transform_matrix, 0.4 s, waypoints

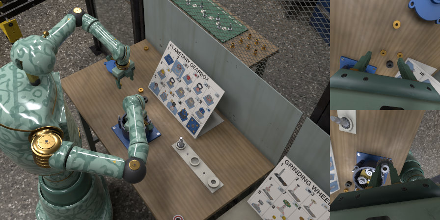R 406 -99 164, 0 -1 -100, -71 -71 0, 23. L 422 257 120, 0 0 -100, 87 49 0, 74. Base. Camera 281 -987 1511, 16 58 -80, 96 -28 0
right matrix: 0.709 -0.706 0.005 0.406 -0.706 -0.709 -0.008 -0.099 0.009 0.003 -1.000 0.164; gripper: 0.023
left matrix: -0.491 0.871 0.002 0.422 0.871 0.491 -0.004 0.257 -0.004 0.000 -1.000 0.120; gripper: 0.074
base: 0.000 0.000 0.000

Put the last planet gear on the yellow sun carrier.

right matrix: 0.919 -0.394 -0.001 0.383 -0.394 -0.919 -0.005 0.006 0.001 0.005 -1.000 0.169; gripper: 0.012
left matrix: -0.491 0.871 0.001 0.418 0.871 0.491 0.002 0.401 0.001 0.002 -1.000 0.091
